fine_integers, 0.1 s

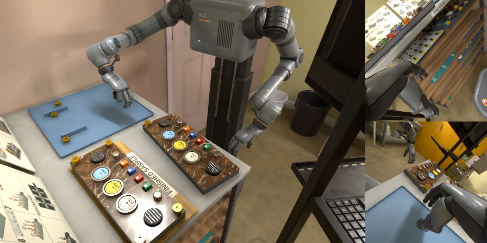R 491 -228 970, 1 0 -100, 9 100 0, 44, tips 17 17 124, 26 78 124, 6 77 125, -13 40 67. L 252 250 782, 0 0 -100, -87 50 0, 80, tips 17 2 123, 28 -94 124, 6 -95 125, -17 -96 121. Base. Camera 1061 502 1533, -65 -46 -60, -59 81 1
49057,-22817,97008,1431,31292,-55,4436,1720,1663,12370,2634,7750,12427,560,7748,12465,-1309,4011,6667,25185,25048,78192,15710,-27164,58,7982,1659,151,12342,2794,-9442,12448,560,-9519,12463,-1696,-9563,12111,0,0,0

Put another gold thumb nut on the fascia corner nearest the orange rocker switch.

51108,-28378,96903,5614,30822,-74,4461,1728,1624,12371,2678,7756,12425,560,7701,12458,-1311,4010,6677,25189,25059,78190,15711,-27167,55,8025,1616,138,12345,2791,-9446,12446,560,-9455,12464,-1649,-9550,12111,3,0,2
